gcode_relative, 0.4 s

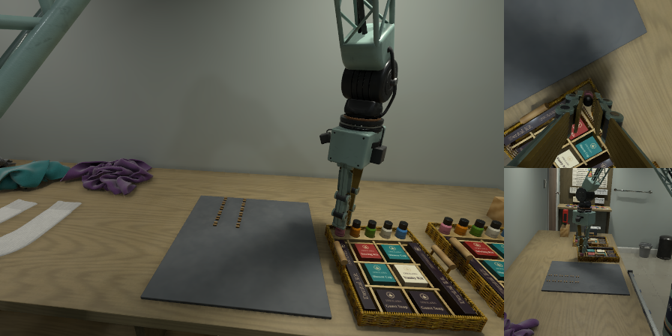R 482 -547 76, 0 0 -100, 67 -74 0, 18. Base. Camera -44 -251 442, 92 -10 -39, -10 -100 2

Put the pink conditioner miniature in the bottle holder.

G91 G1 X-0.1 Y0.0 Z1.3 A0.0 B0.0 C0.0 S33.0
